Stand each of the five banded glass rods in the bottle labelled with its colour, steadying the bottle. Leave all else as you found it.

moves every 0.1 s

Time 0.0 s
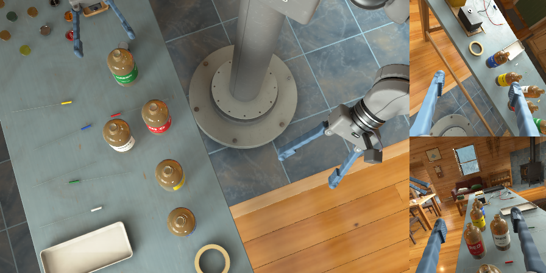C576 R437742367534507406406509467124e459789478 L555732289449573455415465539124e668700338

R500500500500500500460 L500500500500500500460
R497502498502497503460 L498499498500502500460
R492506495504493508460 L494496495499504500460
R488510491507489513500 L488493492498506500500
R485514489508487516500 L483491491498506500500
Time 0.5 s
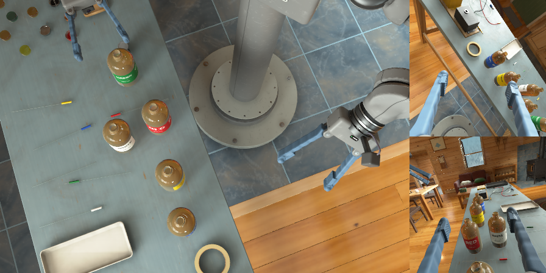C576 R435744365540515410409502459097e451785478 L553731287447573456417465543100e666702336

R484516488509486517460 L477489490497507500460
R484518488508486517460 L473488489497507500460
R484519487508486516460 L470487488496507500463
R484520487508486516472 L470487488496506500500
R483521486508487517500 L469487488495505500500
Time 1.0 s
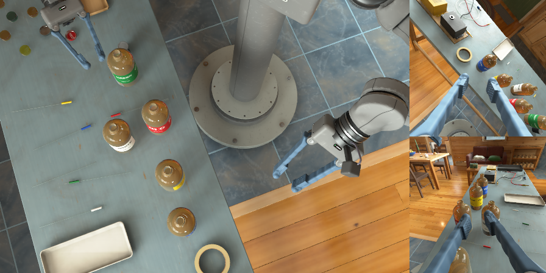C576 R429752360553535423421486440025e429772476 L541726282443571458421468553036e655713323

R483522486508487517500e461467483 L469487489494505500500
R483522486508487517500e465468480 L468487489494504500500
R483522486508486517500 L468487490494504500500
R483522486508486517500 L468487489494504500500
R483523485507486517500 L468487490493504500500
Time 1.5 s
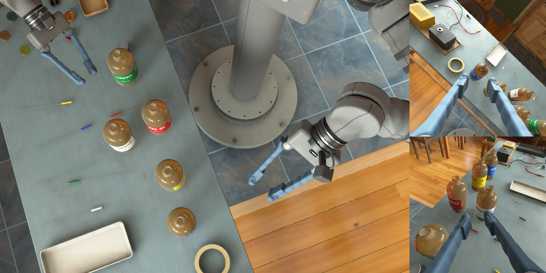C576 R422762353555557439440476423025e413757467 L528720277441568456425473560036e639718311

R483523485507486517500 L468488490493503499500
R483524485507486517500 L468487490493503500500
R482523485507486517500 L468488491493503500500
R483523485507486517500 L468488491492503500500
R483523485507486517500 L468488491491502500500
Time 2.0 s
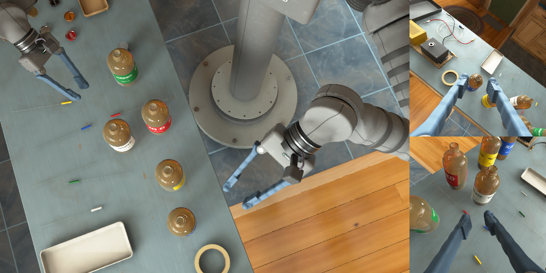C576 R415771347551573455462472412025e406747453 L516716273440564453427480566036e624720304

R483523485507486517500 L467488491491502500500
R483523485506486517500 L468489492491502500500
R483523484506486517500 L467490492491502500500
R483523484506486517500 L467490493491502500500
R483522484507485517500 L467491493491502500500
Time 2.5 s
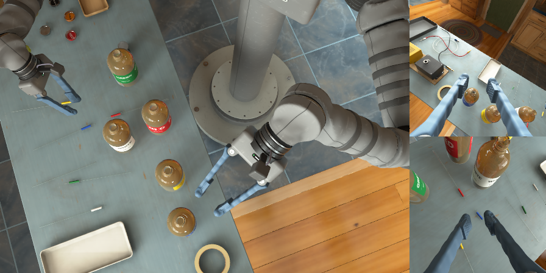C576 R408782340538589474491475404025e403740438 L500711269439558446429490570036e610721300

R483522485507485517500 L469492494491502500500
R484521485506485517500 L472493495491501501500
R484521485506485517500 L475495496491501501500
R484520484506485517500 L479496498492501501500
R484520484506485517500 L485498499494501500500
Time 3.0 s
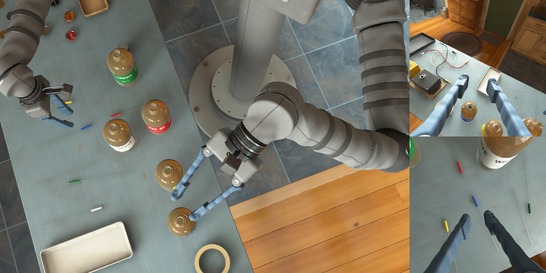C576 R401791333520597489519485403025e404734424 L489708267438551441431499572036e599722298

R484519485506485517500
R484518486506485517500e506488473
R485516486506485517500e506485474
R489512489504488513500e504487481
R493507493502493508500 L500500500
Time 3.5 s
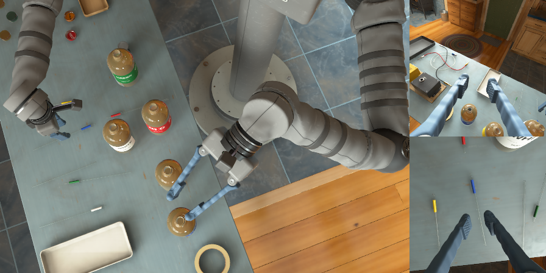C576 R395798328499600498540499408025e408729412 L488708267438550440431500572036e597722298

hold
hold
hold
hold
R493516496499500503487e501502498
R486530492497500506500e504508496
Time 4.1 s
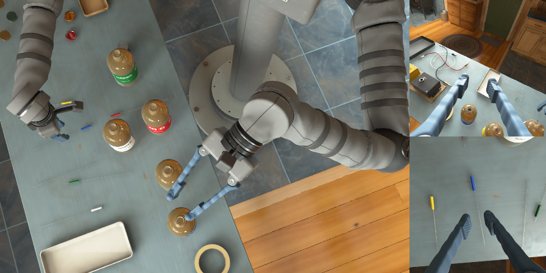C576 R393800327495600498541500409025e408729411 L488708267437550440431500572036e597722298

R487534492497500506500
R492525496498500504500
R497514499
R499508500
hold
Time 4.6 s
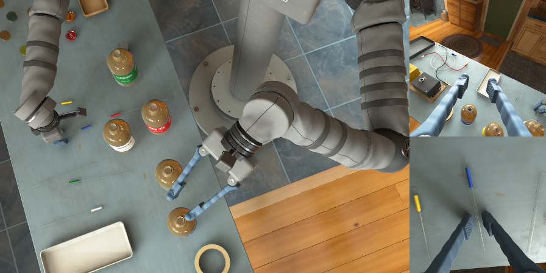C576 R391809325491599496541500409013e410732410 L488708267437550440431500572036e597722298

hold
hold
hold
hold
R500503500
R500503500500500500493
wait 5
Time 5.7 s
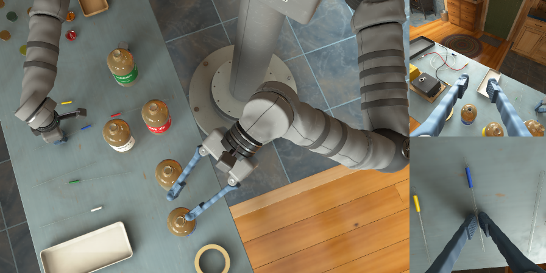C576 R391809325491599496541500409003e410732409 L488708267437550440431500572036e597722298

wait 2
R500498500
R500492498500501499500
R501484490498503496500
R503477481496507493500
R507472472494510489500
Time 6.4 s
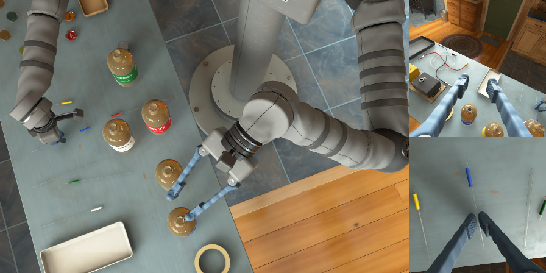C576 R391806323493600495539498408004e410730408 L488708267437550440431500572036e597722298

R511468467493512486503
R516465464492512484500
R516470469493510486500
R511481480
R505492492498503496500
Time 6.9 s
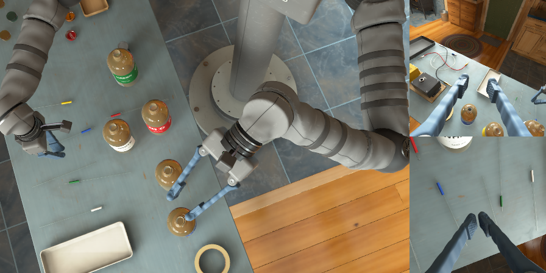C576 R397793310512598485522482404004e414726399 L488708267438550440431500572036e597722298

hold
hold
R498504508503497503522
R497508517505494506500
R496512529507491509500
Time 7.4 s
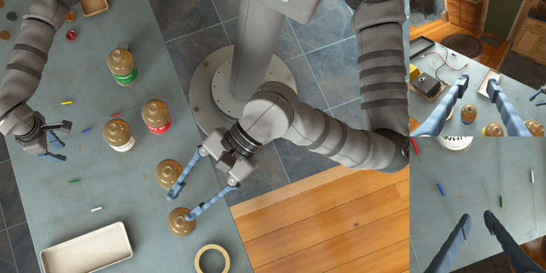C576 R397793311511599487524485404026e414726400 L488708267437550440431500572036e597722298

R496514535508490509500
R497515535508489510500
R498515529508490509500
R499510519
R499505509503497503500
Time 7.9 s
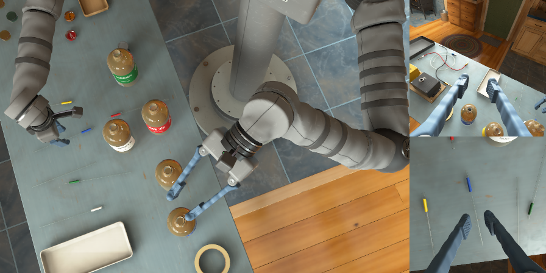C576 R395799323499600497537498407026e409726408 L488708267437550440431500572036e597722298

hold
hold
R500500500
hold
R496508498499500502486
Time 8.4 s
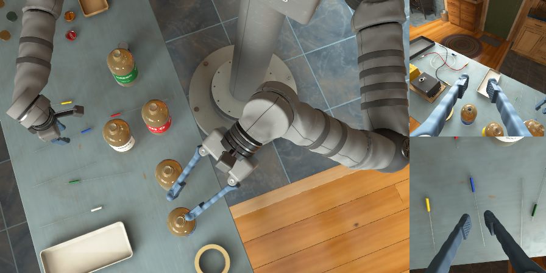C576 R395799325497600498539500408026e409726408 L488708267437550440431500572036e597722298

R488522495498500505500
R485530494498499507500
R489527495
R495518497
R498511499499500501500
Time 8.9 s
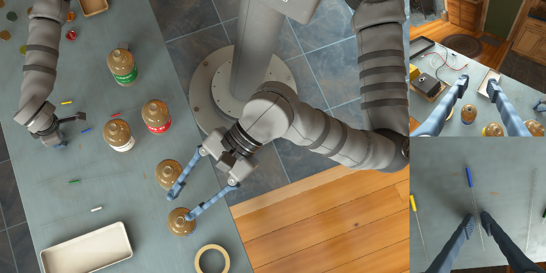C576 R391809323491600497539500408012e411730406 L488708267437550440431500572036e597722298

hold
R500504500
hold
R500504500500500500495
hold
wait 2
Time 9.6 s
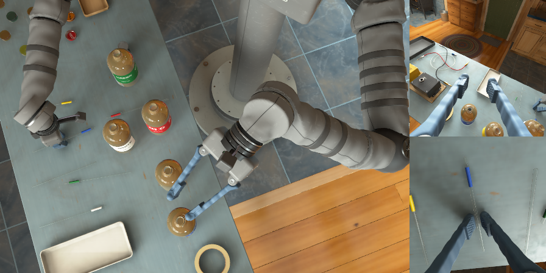C576 R391809323491600496539500408011e411731407 L488708267437550440431500572036e597722298

hold
R500503500
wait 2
R500498500
R500493499499501500500
R502485493497505497500
R504478485495509493500
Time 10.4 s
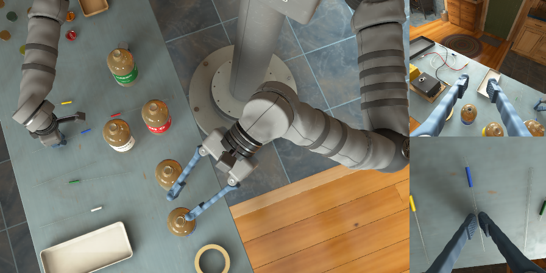C576 R391807322492600495537498407003e410730407 L488708267437550440431500572036e597722298

R507474477494513488500
R511471473493515486500
R516469471493515485500
R520468470493515485500e509495483
R524467468493514484500
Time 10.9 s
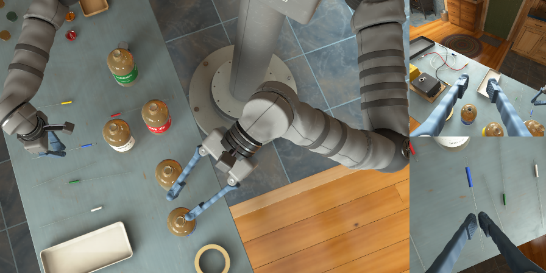C576 R397794310511598485514483402003e413727401 L488708267437550440431500572036e597722298

R527468468494513484500
R530467469494512483500
R533467468494512483500
R535467469494511483500
R538467468495510483500
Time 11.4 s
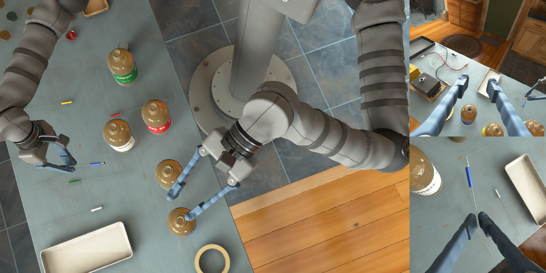C576 R411780297531591474492475404003e418724394 L488708267438550440431500572036e597722298

R540467469495509482500
R542467470496509482500
R543468471496508481500
R544468471496508481500
R545469472495507481500 L500501499
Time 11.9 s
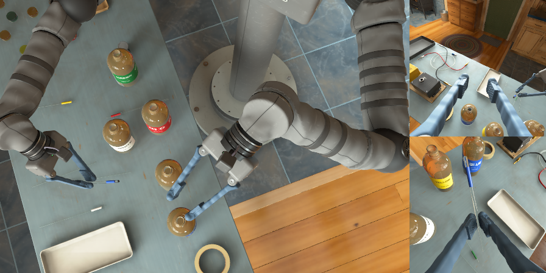C576 R429766284550579464473475407003e423722387 L488708267438550440431500572036e597722298

R545469473496507481500
R546470474496506481500e515510489
R547470474496505480500
R548472476496504480500
R547471477496504480500
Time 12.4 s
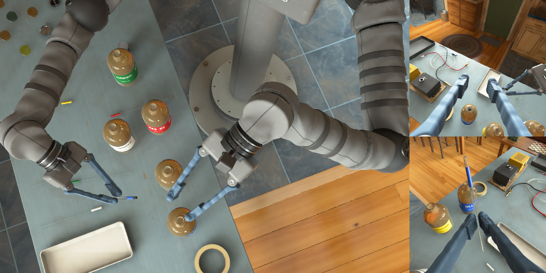C576 R447755275565562457460480411003e429725382 L488708266437550440431500572036e597722298

R547473479496504479500
R547473480496503479500
R547474482495503479500 L499500499
R546475483495502479500
R545476485496502478500
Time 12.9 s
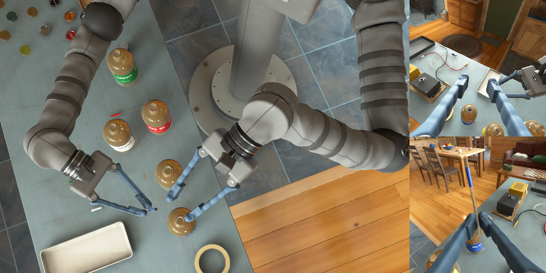C576 R467743267578538451451489413003e437732379 L488708266437550440431500572036e597723298

R543477486496501478500
R540480488496501479500
R535482490496501481500e525523495
R523488494497501487500
hold
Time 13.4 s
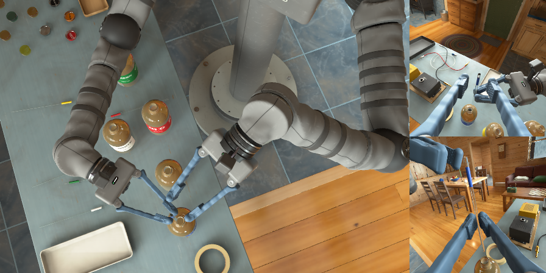C576 R484735262585511449448500414003e446741376 L488708266437550440431500572036e597723298

hold
R501500500500500499500
R501500500
hold
L496503497
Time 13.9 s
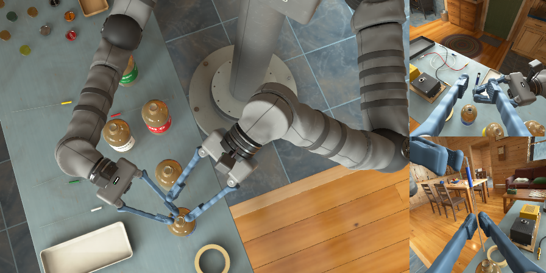C576 R484735262585510448448500414003e447742376 L488708266437550440431500572036e597723298

L489508491
L485511488500500501500
L485511488
L491507492
L495503496
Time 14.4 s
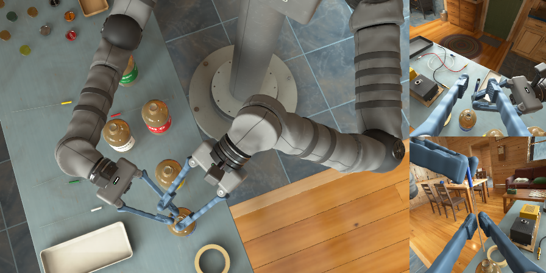C576 R484735262585510448448500414003e447742376 L483712262437550440431500572036e594725298

hold
hold
L500500500500500500464
hold
hold
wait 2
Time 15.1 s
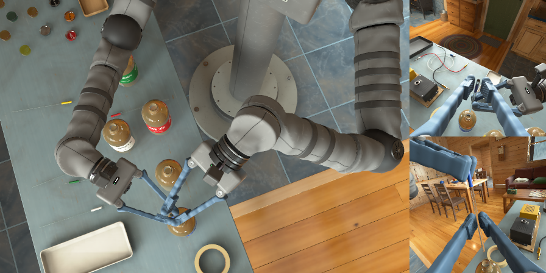C576 R484735262585510448448500414003e447742376 L482712262437550440431500572005e594725298

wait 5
R500500500500500500519
hold
hold
hold
hold
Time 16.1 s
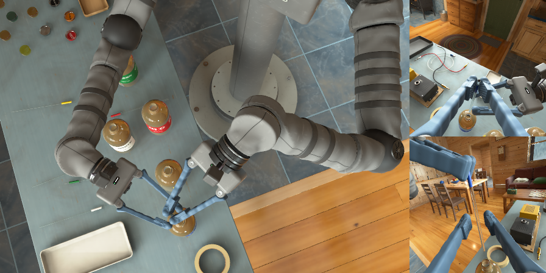C576 R484735262585510448448500414025e447742376 L482712262437550440431500572004e594725298

hold
R500507500501500502540 L500501500
R502518499504500506540 L500504500
R503531498507500511540 L501507500
R505542497509500515536 L501509500
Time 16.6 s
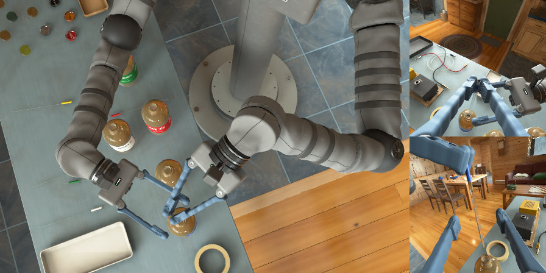C576 R484738262585514449448500414071e447741376 L482713262437550440431500572004e594726299

R505550497511500517500 L501510500
R505553497512500518500 L501511500500500499500
R505549497511500517500 L501510500
R504542498509500515500 L501508500
R503530499507500511500 L500506500
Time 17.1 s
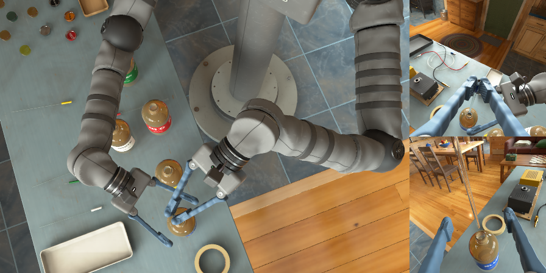C576 R487760261577543454448500414100e448737374 L483717262437550440431500572004e595728299

R501516499504500507500
R500506500
hold
hold
hold
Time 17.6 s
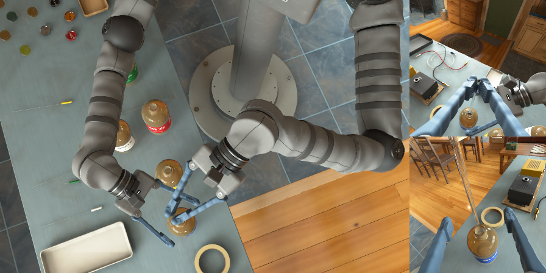C576 R487764261574550455448500414100e449736373 L483718262438550440431500572004e595728299

R500511500 L501502500
R500522500 L500504500
R501535500 L500507499
R501540499500500500471 L500508499500500501500
R501536499 L500507500
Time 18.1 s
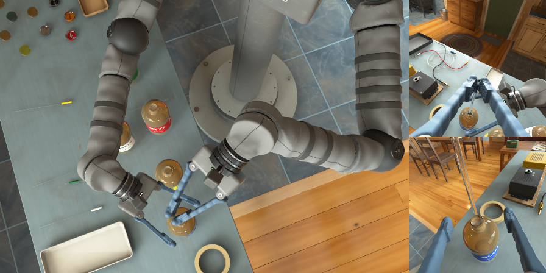C576 R487775261575550455449500414100e452738372 L483720262437550440431500572004e596729299

R500527500 L500505500
R500515500 L500502500
hold
hold
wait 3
L500505500501500500500
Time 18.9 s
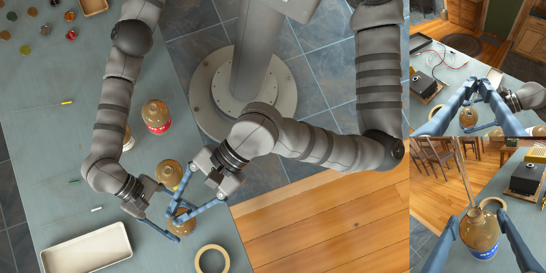C576 R487780261574549455448500414073e454738371 L483721262437550440431500572004e596730300

L500510500
L500518500
L500525500
L500536500
L500546500e509527510
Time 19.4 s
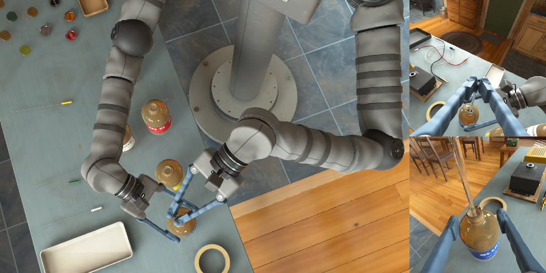C576 R487780261574550455448500414073e454738371 L483731262437550440431499572004e598734301

L500554500e510531513
L500558500e511532514
L501559500e511530515
L501558500
L500548500
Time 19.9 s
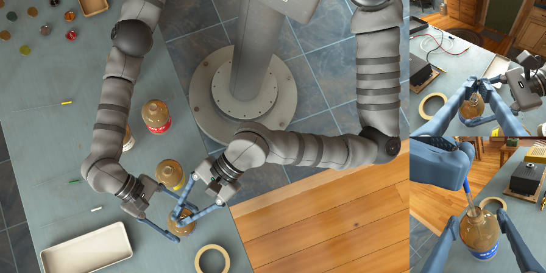C576 R487780261574550455448500414073e454738371 L483755262437550441431499572004e603747307

L500535500
L500522499
L501514500500500500530
L500507500
hold
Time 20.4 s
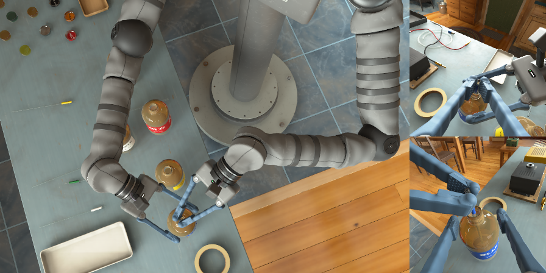C576 R487780261574550455448500414073e454738371 L483763262437550441431499572005e605752310

L500501499
hold
hold
L500500500
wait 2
R500503500500500500526 L499496503
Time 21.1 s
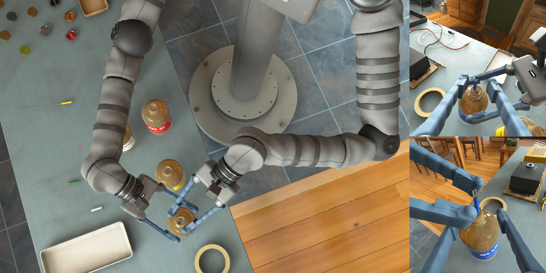C576 R487780261574550455448500414073e454738371 L483763262437550441431499572036e605752310

L498492506501501499500
L498487509501502499500
R498501501501500501500 L497484510501503499500
R492491504501501503500 L498481512501503499500
R482481509502501506500e480504511 L497477515501503498500
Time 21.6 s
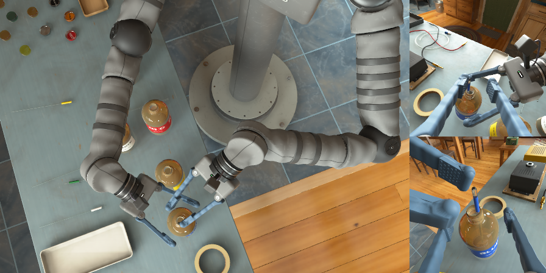C576 R487780261574551455448500414099e454739372 L482758265436551443433499574036e604749308

R469475517503500510500 L497476517501503498500
R460474525504499513460 L497474517501504498500
R453479532505498515460 L497474517501504499500
R450486537505498516460 L498473517501504499500
R449492540505497515460 L498474517501503499500
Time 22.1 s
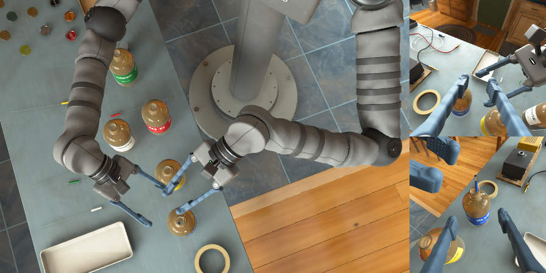C576 R468770272562567459450494414065e437738380 L481746273434553447437499578036e602743305

R448497542505496515460 L499474517501503499500
R448502543505494514466e467490526 L499474517501503499500
R449506543505493513500 L499474517501503499500
R450508544505493513500 L499474517500504499500e492487495
R450510544504493513500 L499474517500504499500
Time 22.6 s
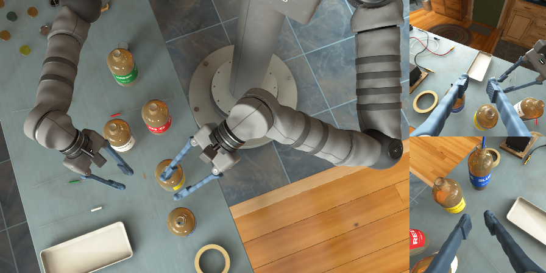C576 R448771288550580467457490410026e422734392 L481736279432554450440499580036e599737302

R450512544504492512500 L500474517
R451514544504492511500 L500473517501503500500
R451516544505491511500 L500474517500503500500
R452516544505491511500 L500473517500504500500
R453517544505490511500 L500474517500504500500
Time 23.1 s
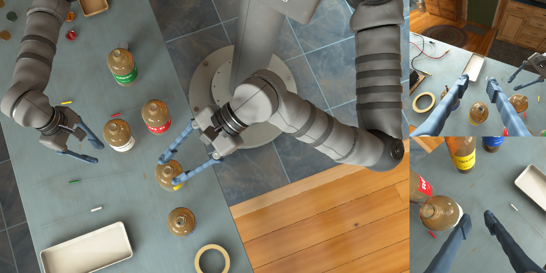C576 R425778308538590477472488405026e412729405 L480724287430555454445500583036e596731300

R453518544505490511500e485494525 L500473517500504501500
R453519544504489510500 L500474517499504501500
R453520544504489510500 L500474516499503501500
R453521544505488509500 L499477515499503501500
R454521544505488510500 L499479513499503502500
